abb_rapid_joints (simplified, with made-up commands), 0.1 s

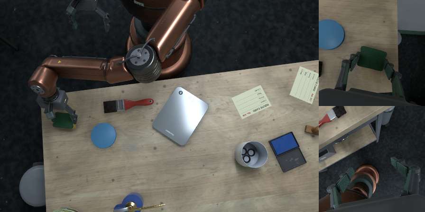R joints 115 59 -95 130 -87 62 -116, 391 -58 119, 24 14 -96, 51 -86 0, 126. L joints 93 29 -89 73 76 -78 97, 768 72 38, 31 19 -93, 51 -86 0, 80. Torso joints 385. Camera 644 500 1159, -14 -12 -98, -60 80 -1
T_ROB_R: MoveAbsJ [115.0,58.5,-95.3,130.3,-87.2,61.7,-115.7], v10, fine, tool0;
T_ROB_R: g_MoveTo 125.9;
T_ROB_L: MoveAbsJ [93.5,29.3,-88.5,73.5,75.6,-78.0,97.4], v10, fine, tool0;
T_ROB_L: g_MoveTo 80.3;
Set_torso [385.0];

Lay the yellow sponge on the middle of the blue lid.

T_ROB_R: MoveAbsJ [115.0,58.4,-95.3,130.2,-87.2,61.7,-115.7], v10, fine, tool0;
T_ROB_L: MoveAbsJ [94.3,36.0,-87.2,80.2,76.1,-79.7,97.1], v300, fine, tool0;
T_ROB_L: g_MoveTo 78.8;
